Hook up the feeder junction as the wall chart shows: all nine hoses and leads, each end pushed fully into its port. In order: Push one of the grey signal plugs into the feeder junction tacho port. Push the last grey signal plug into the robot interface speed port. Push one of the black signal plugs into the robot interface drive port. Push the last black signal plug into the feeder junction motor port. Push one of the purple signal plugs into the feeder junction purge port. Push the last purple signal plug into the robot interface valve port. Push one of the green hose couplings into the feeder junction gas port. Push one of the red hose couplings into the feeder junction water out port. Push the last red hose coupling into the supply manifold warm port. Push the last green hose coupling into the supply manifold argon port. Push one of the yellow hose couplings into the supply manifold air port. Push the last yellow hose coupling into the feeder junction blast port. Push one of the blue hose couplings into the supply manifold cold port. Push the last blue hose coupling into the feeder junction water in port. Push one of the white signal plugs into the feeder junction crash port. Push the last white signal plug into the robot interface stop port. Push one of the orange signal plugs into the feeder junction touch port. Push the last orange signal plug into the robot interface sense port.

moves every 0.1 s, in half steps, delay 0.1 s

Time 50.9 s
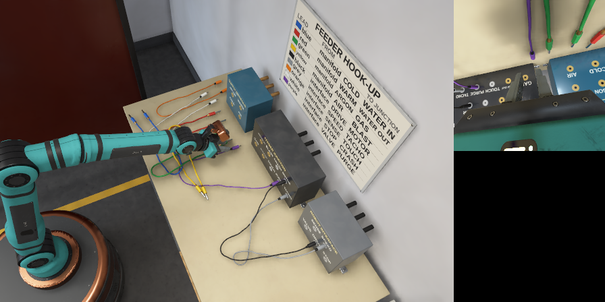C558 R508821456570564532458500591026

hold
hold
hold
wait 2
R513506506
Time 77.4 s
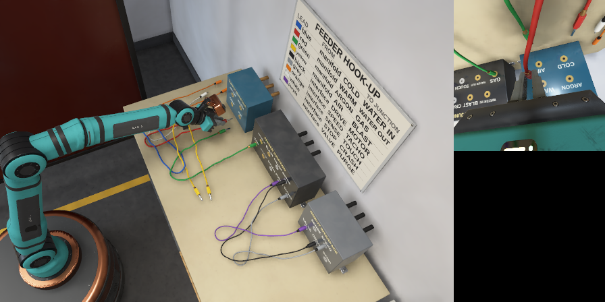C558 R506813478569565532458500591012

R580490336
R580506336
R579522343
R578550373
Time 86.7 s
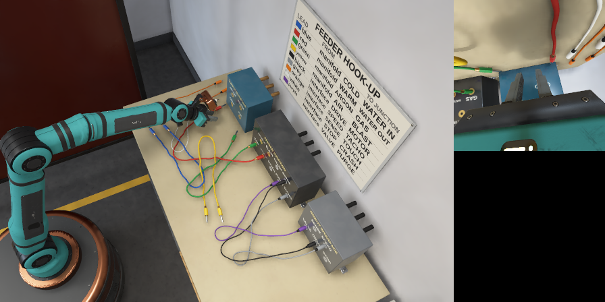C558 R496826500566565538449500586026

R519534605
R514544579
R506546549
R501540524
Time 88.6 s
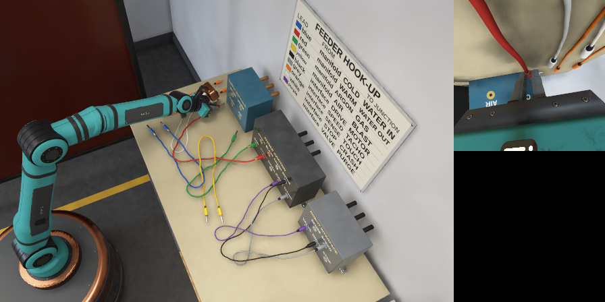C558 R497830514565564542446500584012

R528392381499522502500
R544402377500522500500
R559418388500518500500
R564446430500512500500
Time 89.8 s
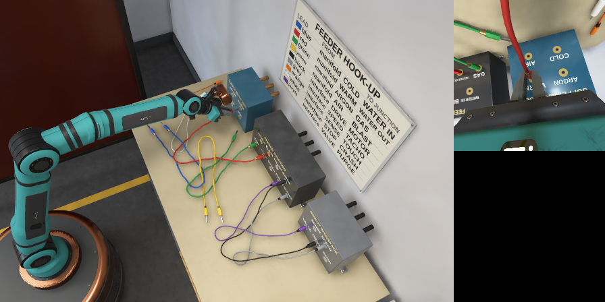C558 R511810491569564532458500591012

hold
R500496500
R503496503499500502500
R506496505
R510496507
R511496505
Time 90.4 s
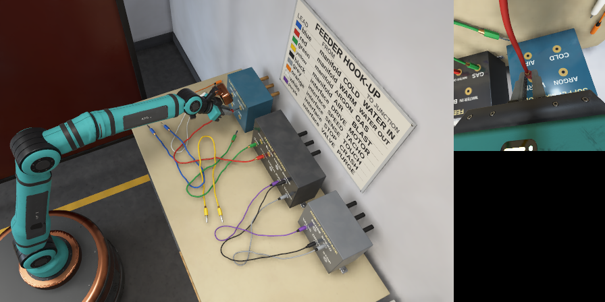C558 R512809492569565532458500591012

R511496505
R511496505
R511496505
R511498505
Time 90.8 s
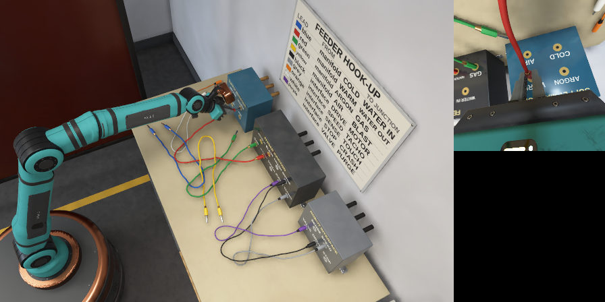C558 R514809493569565532458500591012

R511498505
R511498505
R513496506
R515498507
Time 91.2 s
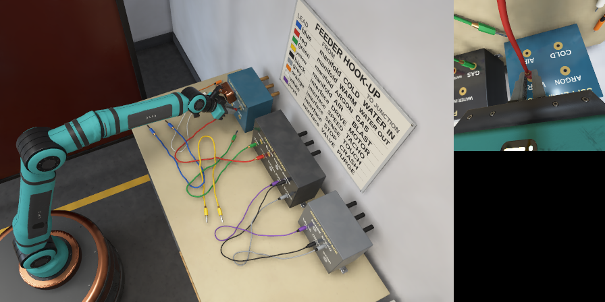C558 R515809494569565532458500591012

R516498508
R515498507
R513498506
R516498508
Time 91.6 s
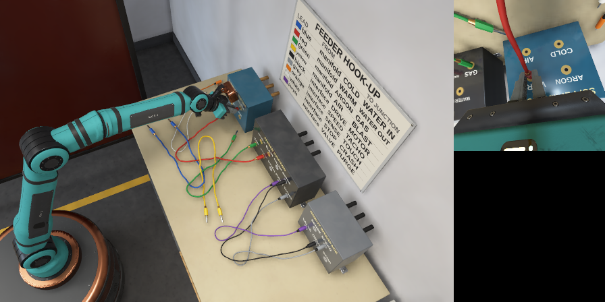C558 R517809494568566532458500591012

R520498509
R522498510
R525498512
R527498512
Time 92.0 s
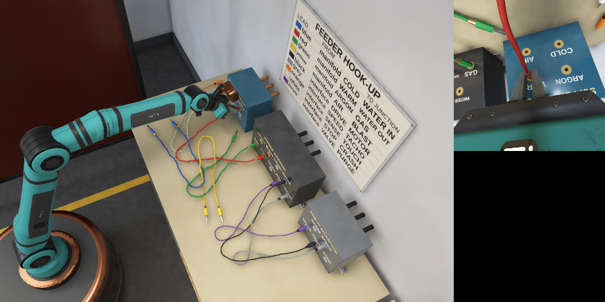C558 R517809495568567531458500591012

R500498500500500500500
hold
hold
hold
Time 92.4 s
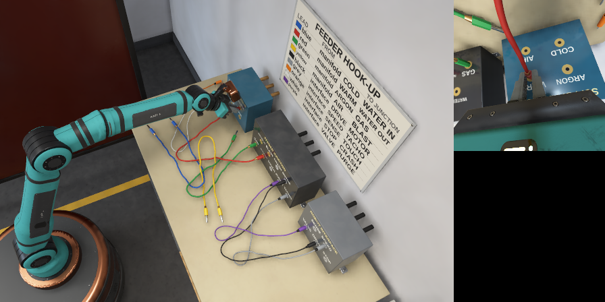C558 R519809495568566532458500591012

hold
hold
R495498496
R499498497
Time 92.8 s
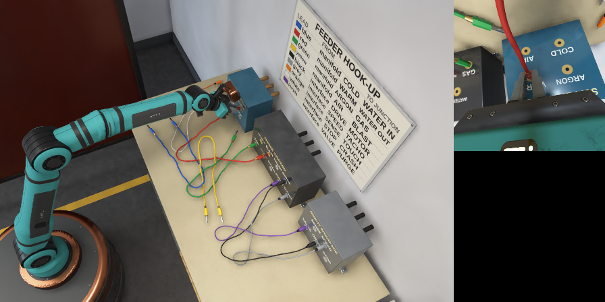C558 R518809495568566532458500591012

R503498499500500500500
R505498503
R509500504
R511500505
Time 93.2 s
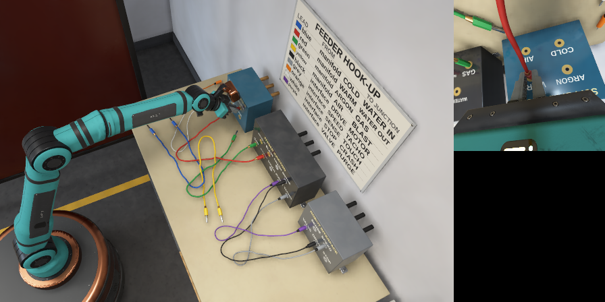C558 R518809495568566532458500591012

R515500507
R515500507
R513500506501500498500
R507500503
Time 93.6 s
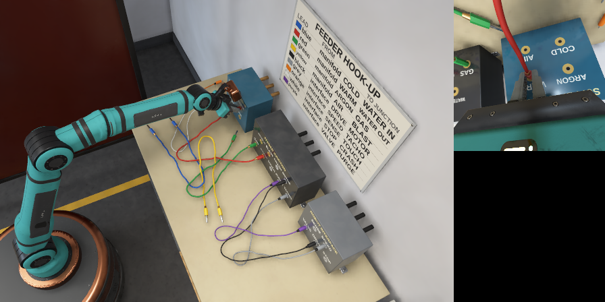C558 R520809496568567531458500591012

R504500502
R500500500
R495498497500500500500
R491498496
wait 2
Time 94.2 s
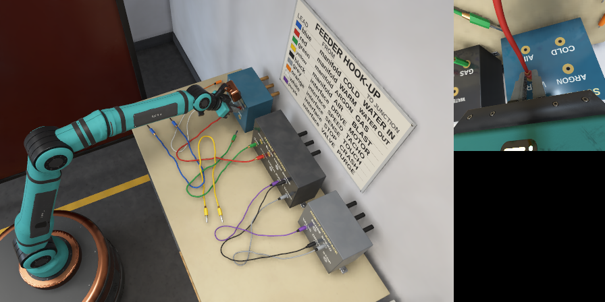C558 R520809496568566532458500591012

hold
hold
R498496499500500500500
hold
hold
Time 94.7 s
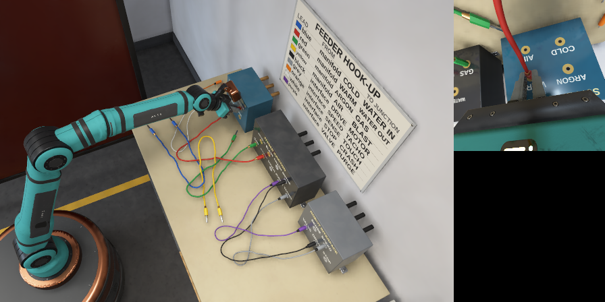C558 R520810496568566532458500591012

hold
R496496498500500500514
hold
hold
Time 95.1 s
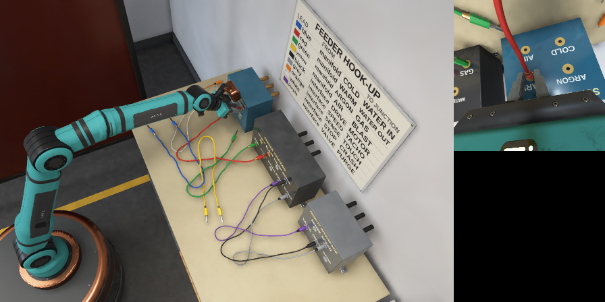C558 R519809496568566532458500591026

hold
R493492497
R479476488499502502500
R465458471499498502500
R458442443499488502500
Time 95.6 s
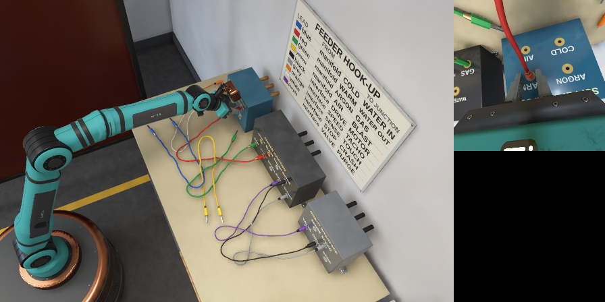C558 R519809495568566532458500591026

R462444425500474500503
R474460421500462500500
R486480427500454500500
R494492436503448499500
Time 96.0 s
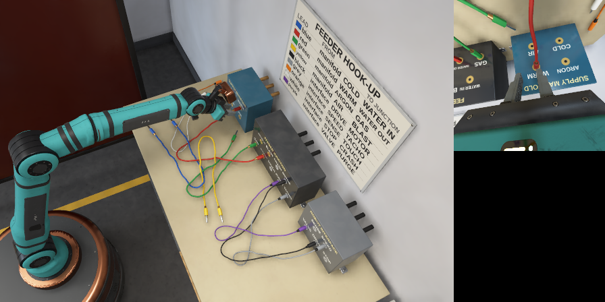C558 R513801486564567538449500586029

R496498439503442499500
R495498438504438498500
R494502432504434498500
R494508432503436497500
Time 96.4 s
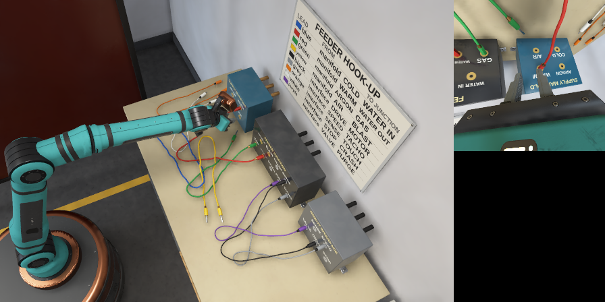C558 R512801476550567555427499568029

R495516438503444498500
R495520451503458498500
R497516470502474499500
hold
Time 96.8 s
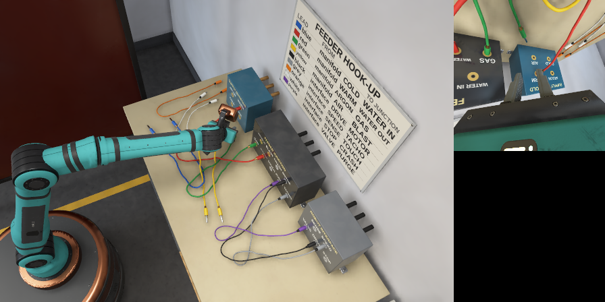C558 R512803466532565569409500542029

hold
hold
hold
R504514516
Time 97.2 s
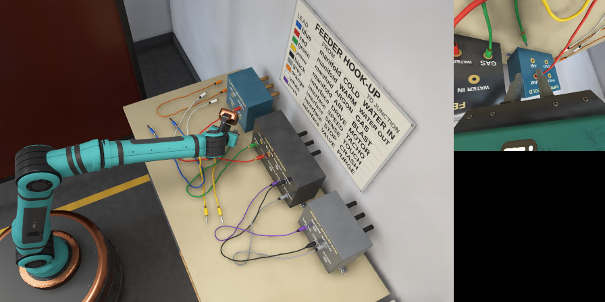C558 R512805464528565571407500537029

R511532532500500500497
R519560553
R524580564
R520598556
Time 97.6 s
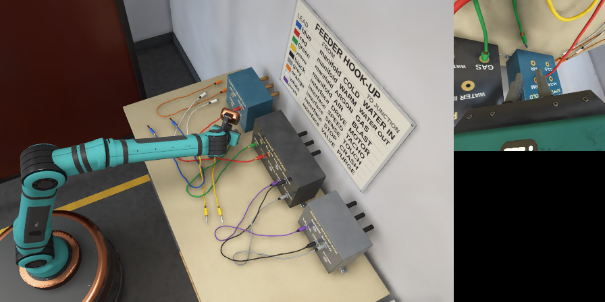C558 R514810469528565571407500537026

R515608543
R507606523
R502594510
R496574501
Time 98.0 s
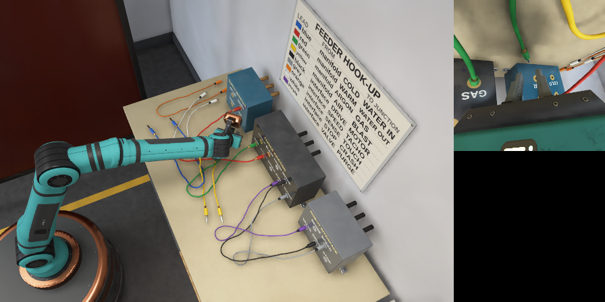C558 R517827475528565571407499537026

R497552499
R496530500
R497516499
hold
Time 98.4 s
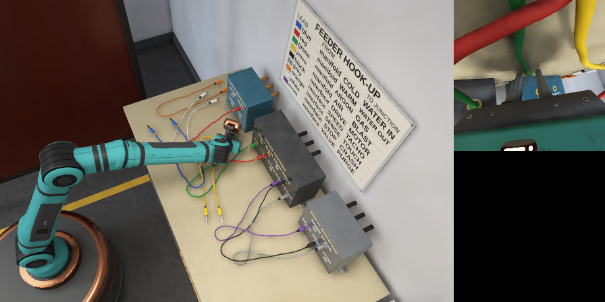C558 R516836475528565571407499537026

hold
hold
R498496501500500500474
hold
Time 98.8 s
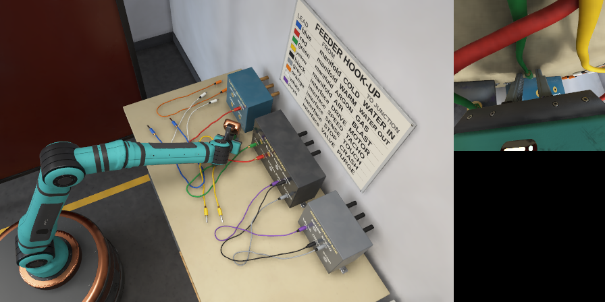C558 R516836475528565571407499537024

hold
hold
hold
hold
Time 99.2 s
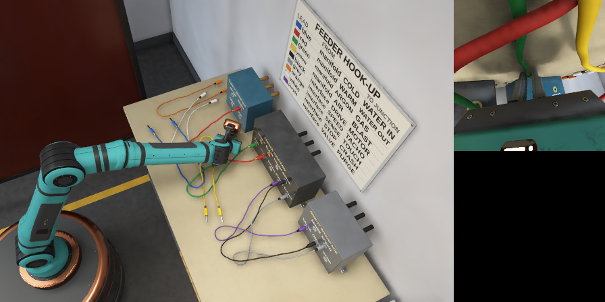C558 R517836475528565571407499537012

hold
R497470497
R496440495
R492392490
R485360491500504500500
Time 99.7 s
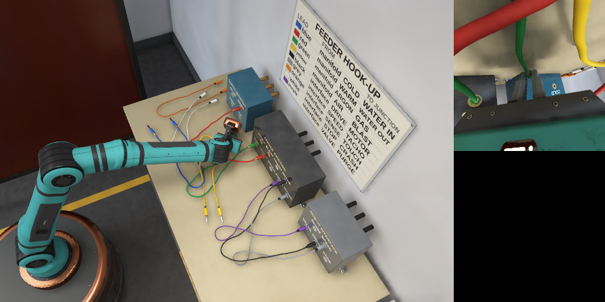C558 R517832475528565571407499537012

R473340502500522500500
R462340518500540500500
R452378545499552498500
R448420566499558498500
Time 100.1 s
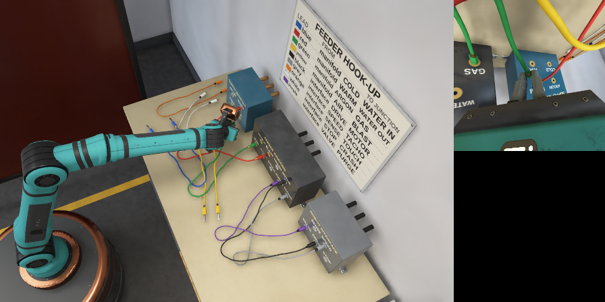C558 R513809476536565567412499548012

R448456580499558498500
R450478585500554497500
R450486584500548497500
R452492580500544497500
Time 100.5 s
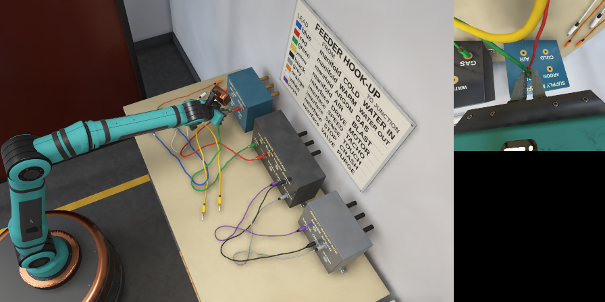C558 R505802487554565553431500572012

R454500580501542499500
R459522585501542498500
R471542592501540498500
R498550582501530498500
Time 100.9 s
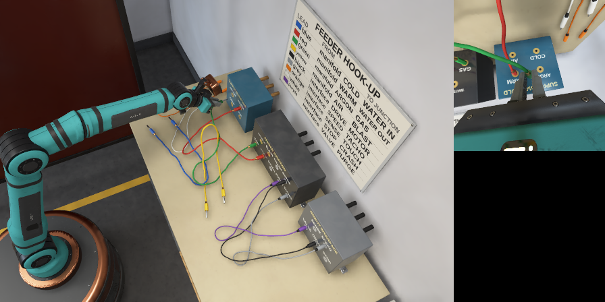C558 R499803499565565539448500586012

R525540562
R530522533
hold
hold
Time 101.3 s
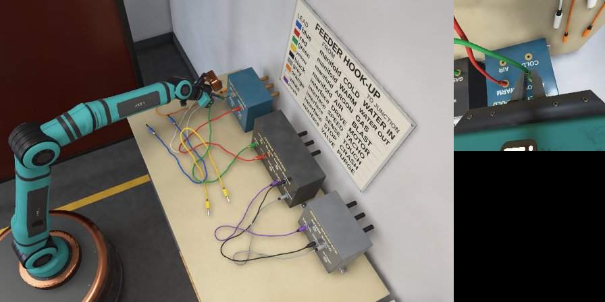C558 R501809509569565532457500590012

hold
hold
R500498500
hold
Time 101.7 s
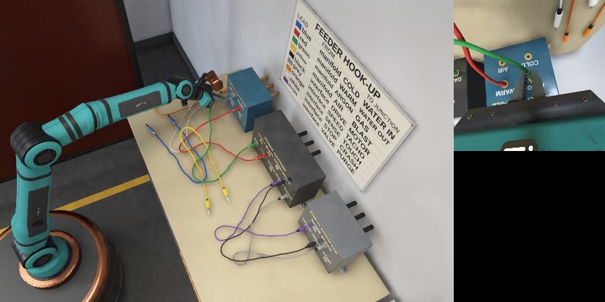C558 R502810509569564533457500590012

R504496502
R505494503
R509494504
R511496505
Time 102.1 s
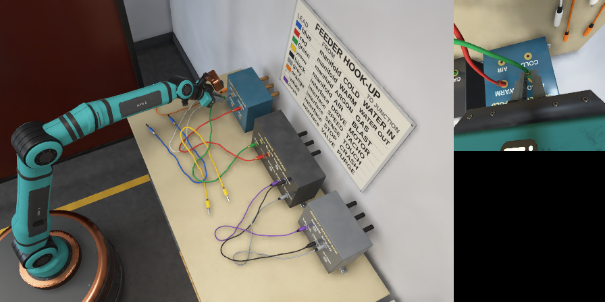C558 R503809510569564533457500591012

R511496505
R511496505
R511496505
R513496506
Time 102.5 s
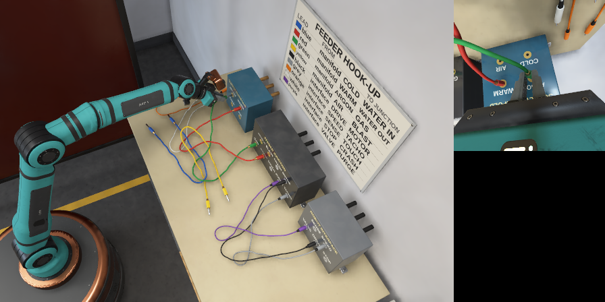C558 R505809511569564532458500591012

R513498506
R513498506
R511498505
R513498506
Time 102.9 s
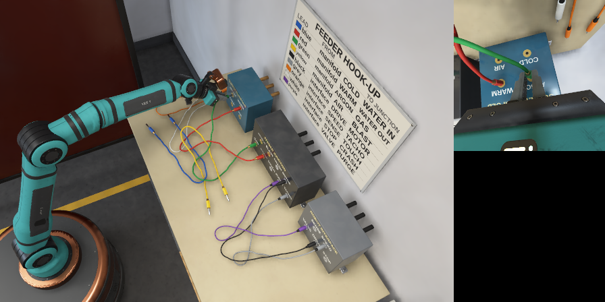C558 R506809511569564532458500591012

R514498507
R516498508
R514498507
R514498507
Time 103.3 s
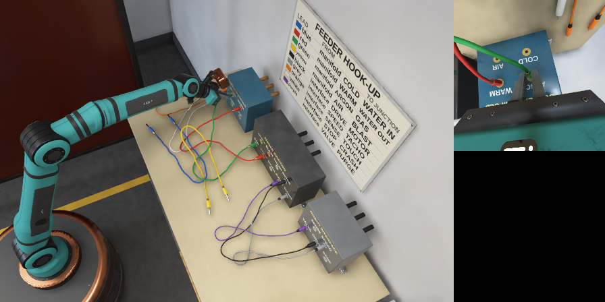C558 R508809512569565532458500591012

R518498508
R520498509
R522498510
R520498509
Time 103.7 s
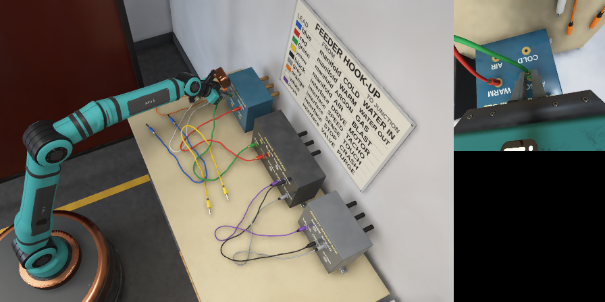C558 R510809513569565532458500591012

hold
hold
R505498503
R502498501
R498498499
